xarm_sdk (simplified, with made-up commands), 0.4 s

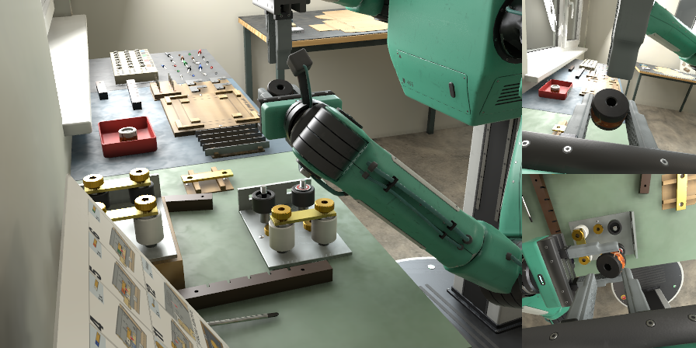R 541 160 292, 0 1 -100, -9 -100 -1, 32. L 540 154 233, -10 -100 2, -100 10 0, 39. Base. Camera 879 964 504, -32 -85 -42, -93 37 -3
right.set_servo_cartesian([541.4, 160.4, 292.1, -179.7, 0.2, -5.1])
right.set_gripper_position(248)
left.set_servo_cartesian([540.3, 154.3, 233.3, 10.4, -89.0, 74.1])
left.set_gripper_position(305)
base.move(0.0, 0.0, 0.0)

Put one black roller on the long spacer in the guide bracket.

right.set_servo_cartesian([541.5, 160.3, 292.1, -179.7, 0.2, -5.1])
right.set_gripper_position(213)
left.set_servo_cartesian([540.2, 154.3, 233.5, 5.8, -89.1, 78.7])
left.set_gripper_position(271)
base.move(0.0, -0.1, 0.0)
